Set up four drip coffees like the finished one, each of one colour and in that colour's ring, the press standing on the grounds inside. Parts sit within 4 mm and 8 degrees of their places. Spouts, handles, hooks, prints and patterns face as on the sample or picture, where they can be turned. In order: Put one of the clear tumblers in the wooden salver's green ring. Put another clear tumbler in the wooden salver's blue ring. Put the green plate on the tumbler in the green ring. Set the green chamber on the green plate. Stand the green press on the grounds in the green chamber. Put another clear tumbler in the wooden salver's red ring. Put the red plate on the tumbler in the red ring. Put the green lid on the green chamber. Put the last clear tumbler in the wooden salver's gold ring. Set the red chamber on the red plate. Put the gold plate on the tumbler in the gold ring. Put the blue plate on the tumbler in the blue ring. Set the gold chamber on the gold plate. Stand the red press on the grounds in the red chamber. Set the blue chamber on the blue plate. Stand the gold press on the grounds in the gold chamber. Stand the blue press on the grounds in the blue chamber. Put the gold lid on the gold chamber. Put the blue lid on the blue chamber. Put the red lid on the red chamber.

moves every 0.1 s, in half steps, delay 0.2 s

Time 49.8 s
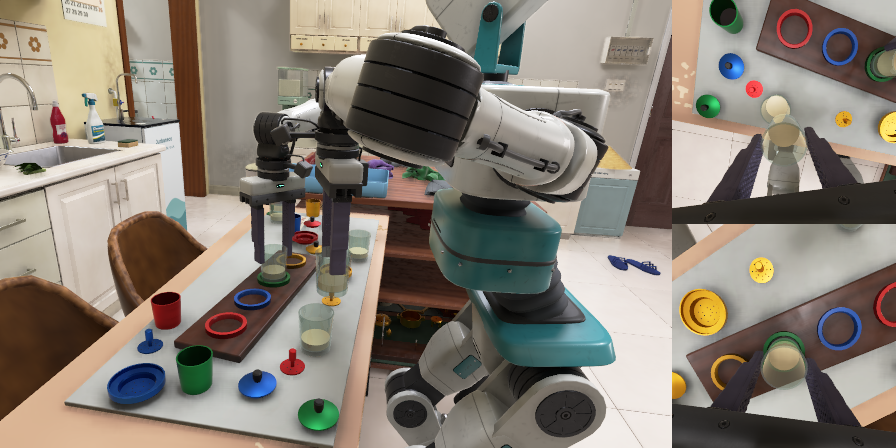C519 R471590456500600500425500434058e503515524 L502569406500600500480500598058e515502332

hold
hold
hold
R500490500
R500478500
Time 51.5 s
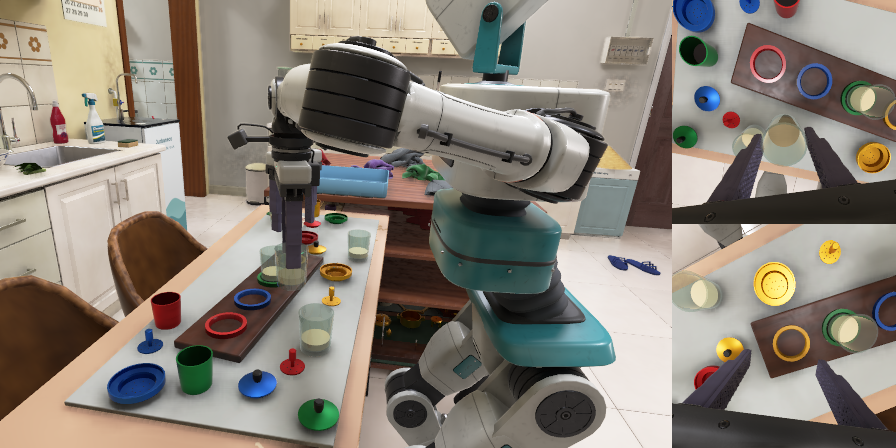C519 R481581490500600499434499425091e522512556 L481574421501600500480500598058e502504351

R531516606502488499500 L445526536
R531516606502486499500e582504554 L454530531
R532514603502486499500 L467530522
R532514603500488500500 L481528513
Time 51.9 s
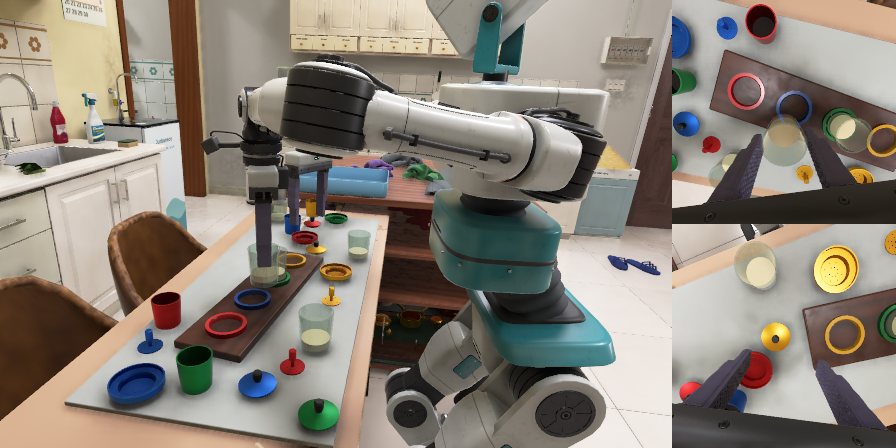C519 R487585513500600500441499419091e540514570 L468579429501600500480500598058e497507362

R533514605501488497500 L492522507
R531514606501488497500 L497514503
R531516606502488499500 L498506501
R531518606502488499500 L500502500
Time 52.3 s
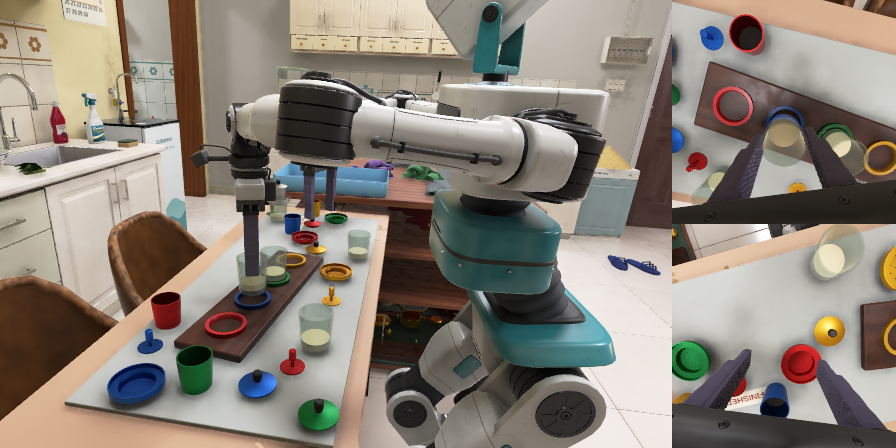C519 R494588535500600499449500414091e559517578 L464585432500600500480500598058e496510365

R530518604502490499500
R530522598500490500500
R525524584500492500500
R519526567503494501500
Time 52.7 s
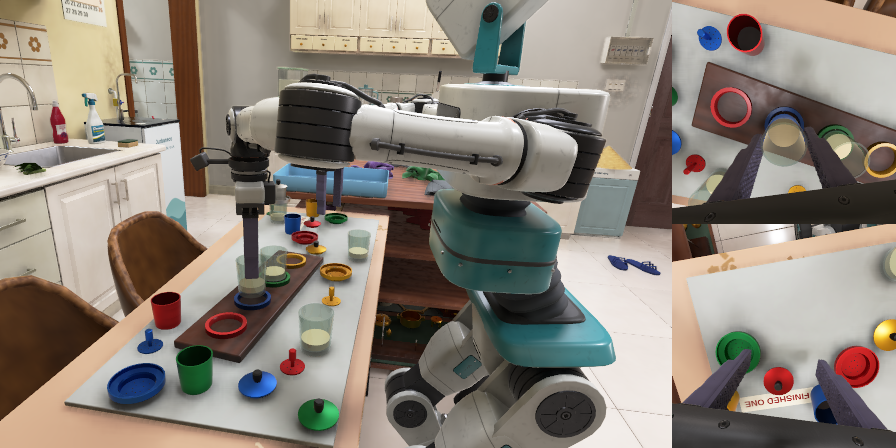C519 R501592558500600499457500410091e574519581 L464585432500600500480500598058e496510365

R513524542
R507520521502498499500
R503512508
hold
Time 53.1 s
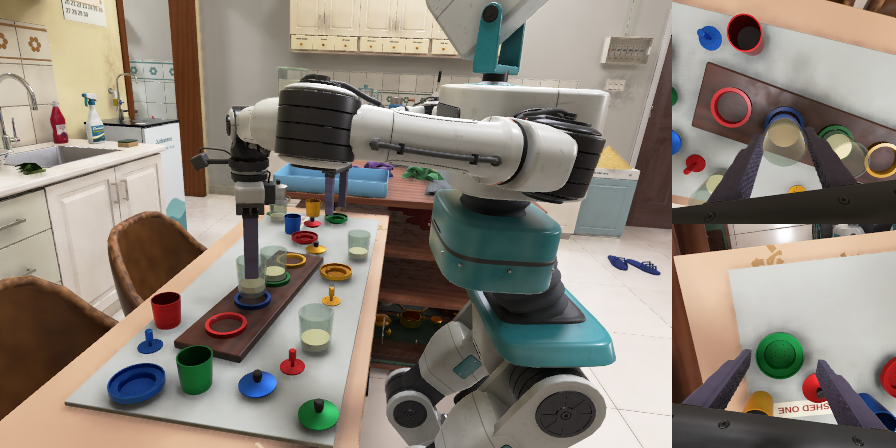C519 R505597571500600500460500408091e579520581 L464585432500600500480500598058e496510365

hold
hold
R499512498 L500506500
R499526498 L500514500
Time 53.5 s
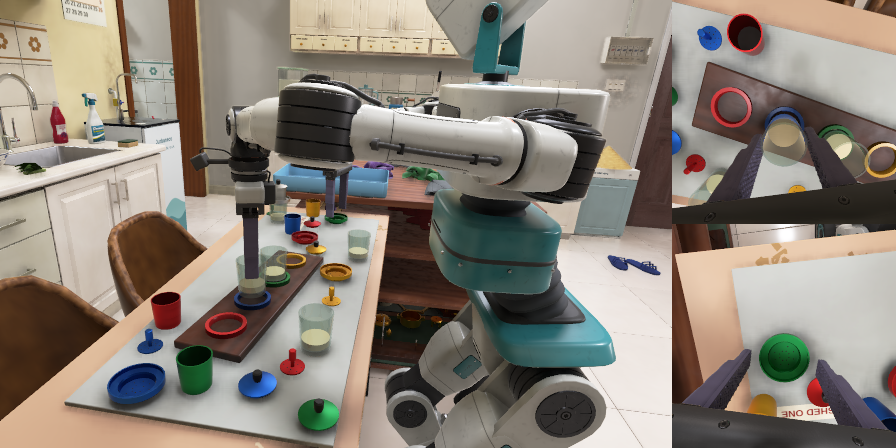C519 R505598571500600500460500408091e578520581 L464585432500600500480500598058e496510365

R500528500 L500518500
R500524500500500500480 L500518500
R500514500 L500514500
R500506500 L500512500500500500512
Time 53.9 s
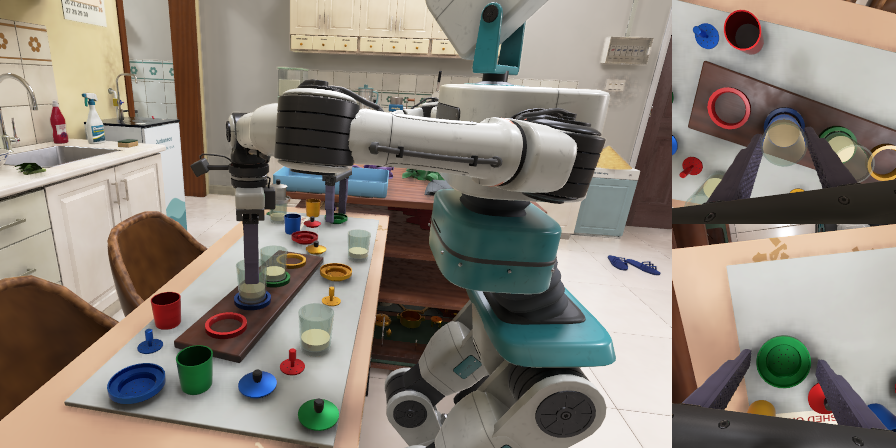C519 R505604571500600500460500408091e577520581 L464589432500600500480500598058e496512365

R500502500
hold
hold
R500502500500500500495
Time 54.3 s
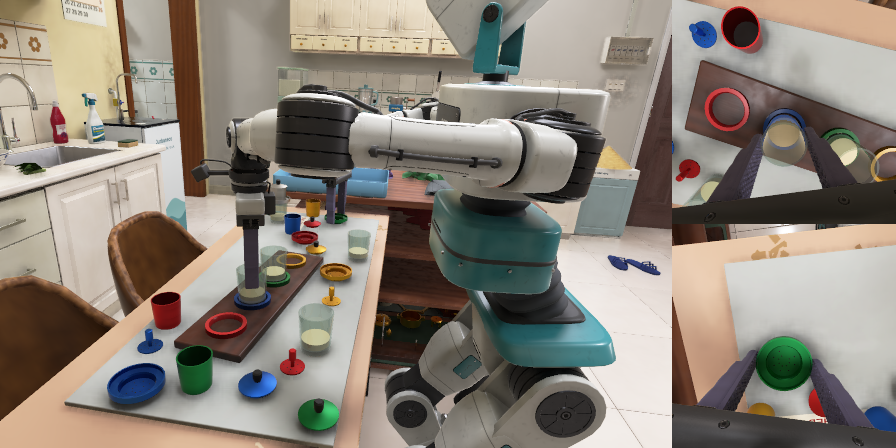C519 R505604571500600500460500408074e577520581 L464590432500600500480500598069e496513365

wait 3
R502492499 L500496500
R501480496 L500488500e501486502
R495462485500502500500 L500478500
R489450468500504500500 L500470500
